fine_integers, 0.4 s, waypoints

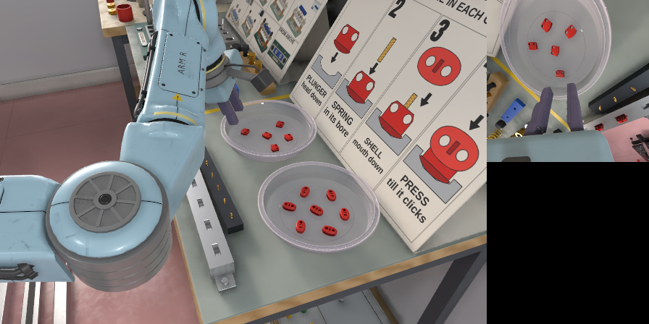R 650 189 56, 34 0 -94, -53 -82 -19, 24. Base. Camera 499 -358 445, 22 72 -66, 95 -31 -2
64966,18867,5605,-28653,8889,-4956,2383,0,0,0

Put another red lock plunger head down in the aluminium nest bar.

66836,19341,4565,-29031,12066,9,2383,1,-22,0
